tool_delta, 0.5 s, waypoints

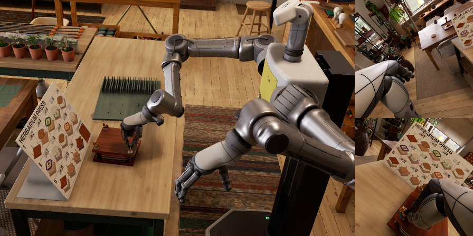R -137 1012 1315, -8 100 -3, -99 -8 -6, 0, tips 17 42 134, 19 57 136, 7 48 68, -11 46 60. L 104 699 743, 0 100 1, 97 0 26, 104, tips 9 10 133, 25 -112 135, 6 -113 135, -11 -113 131. Base. Camera 1107, 3 55 83, 100 -6 0

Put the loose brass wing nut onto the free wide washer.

R500500504t503511496i501489496m500500499r500501500 L500500500 B500500500
